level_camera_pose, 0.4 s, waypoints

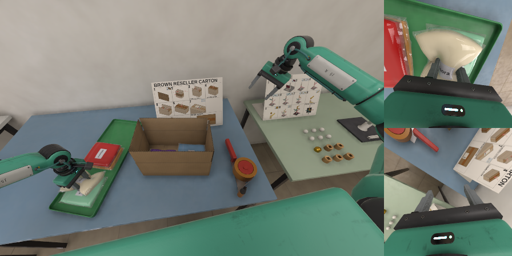R 315 385 564, -28 95 13, -78 -30 55, 80. L -498 655 233, -1 99 -12, -15 -13 -98, 39. Base. Head -11 49. Camera 699, 0 75 66, 100 0 0
R579596391472595513422470555080 L376664308499599488485487402039 B500500500 E500500

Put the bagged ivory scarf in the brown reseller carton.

L375665308499599486485486402023
